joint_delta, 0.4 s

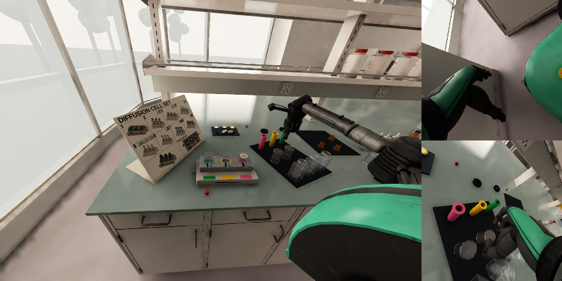R joints 37 85 -26 72 55 -70 45, 437 -718 986, -9 -3 -100, 52 -86 -2, 25, tips 17 19 106, 17 75 107, 6 43 74, -10 40 66, -21 39 59. L joints -25 9 0 60 3 0 -4, 131 312 419, -13 16 -98, -99 7 14, 96, tips 15 12 123, 21 -106 124, 4 -106 125, -13 -107 122, -28 -104 102. Torso joints 269. Base. Head -32 28. Camera 121 -49 1343, 70 -47 -54, -53 -85 5

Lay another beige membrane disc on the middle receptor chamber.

R575429515397434491394500m500500500r500500500l500500500 B500500500
